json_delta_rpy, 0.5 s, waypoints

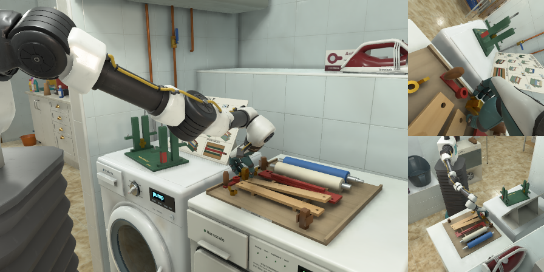R 443 -656 889, 22 -27 -94, 77 63 0, 46, tips 15 17 124, 21 77 125, 4 78 125, -13 78 121, -28 80 109. Base. Camera -565 -399 1306, 96 -11 -26, -12 -99 -2

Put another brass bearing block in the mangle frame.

{"arm": {"position": {"x": -2.4, "y": 1.1, "z": 1.2}, "rotation": {"roll": 0.0, "pitch": -0.1, "yaw": 0.0}, "grip": 0.47, "thumb": {"thumb_x": 1.2, "thumb_y": 0.7, "thumb_z": 0.0}, "index": {"index_x": 0.0, "index_y": -1.0, "index_z": 0.0}, "middle": {"middle_x": 0.0, "middle_y": -1.0, "middle_z": 0.0}, "ring": {"ring_x": 0.0, "ring_y": -1.0, "ring_z": 0.0}, "little": {"little_x": 0.0, "little_y": -2.0, "little_z": 0.0}}, "base": {"forward": -0.1, "left": -0.1, "turn_left": 0.0}}
